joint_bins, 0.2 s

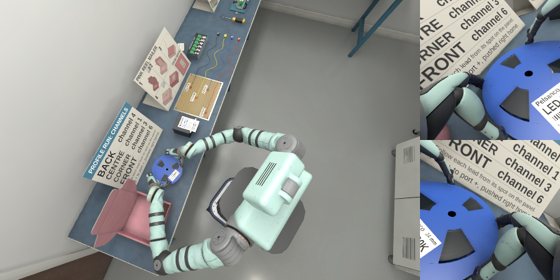R joints 54 12 -51 79 44 -77 83, 533 73 12, -4 24 -97, 99 14 0, 81, tips 12 -18 99, 17 96 101, 3 96 102. L joints 37 56 -44 101 59 -60 70, 525 226 11, -1 -24 -97, -100 3 0, 81, tips 12 19 99, 17 -94 101, 3 -96 102. Torso joints 281. Base. Camera 170 180 1175, 21 -27 -94, -79 -61 0

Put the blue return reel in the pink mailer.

129 125 127 125 127 129 128 255 128 127 128 128 125 129 128 127 128 129 125 127 127 127 126 130 255 128 129 128 128 129 128 128 128 128 128 128 128 128
